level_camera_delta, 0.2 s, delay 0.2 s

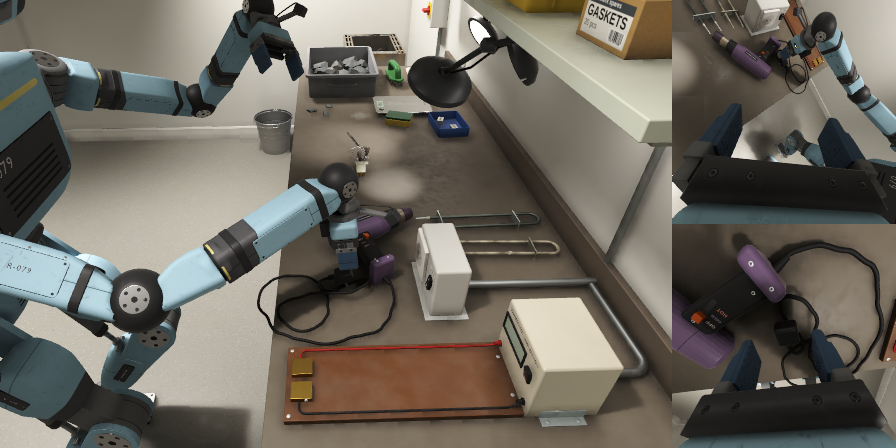R 21 626 739, 11 99 0, 1 0 -100, 64. L -132 351 1085, 34 63 -70, -63 -40 -66, 94. Camera 720, 0 60 80, 100 1 0

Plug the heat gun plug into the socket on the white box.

R499525498499499529493 L500500500
